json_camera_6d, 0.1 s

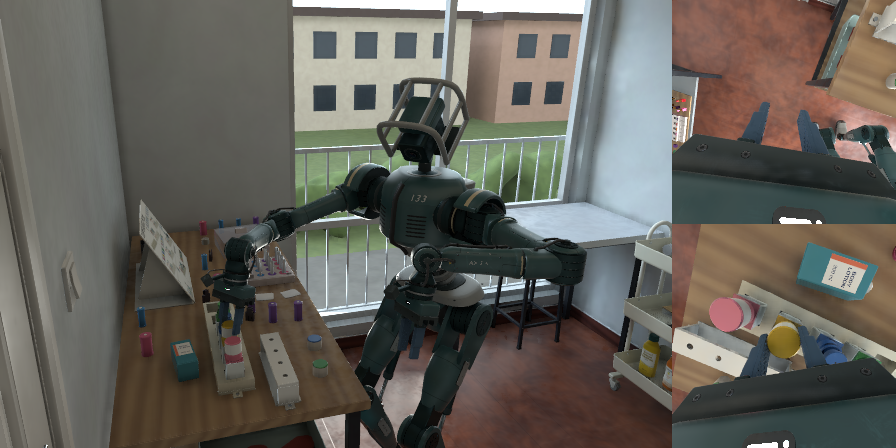R -281 272 1462, -15 98 13, -81 -19 55, 40. L 161 279 1233, -17 98 11, -39 -17 91, 40. Base. Camera 853, 1 -95 -32
{"right": {"position": [-0.281, 0.272, 1.462], "rotation": [-0.563, 0.025, -0.826, -0.813, -0.194, 0.548], "gripper": 0.040}, "left": {"position": [0.161, 0.279, 1.233], "rotation": [-0.907, -0.110, -0.407, -0.387, -0.170, 0.906], "gripper": 0.040}, "base": [0.000, 0.000, 0.000]}

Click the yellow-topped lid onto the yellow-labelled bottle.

{"right": {"position": [-0.281, 0.277, 1.464], "rotation": [-0.565, 0.031, -0.824, -0.812, -0.193, 0.550], "gripper": 0.024}, "left": {"position": [0.161, 0.279, 1.233], "rotation": [-0.907, -0.110, -0.407, -0.387, -0.170, 0.906], "gripper": 0.040}, "base": [0.000, 0.000, 0.000]}
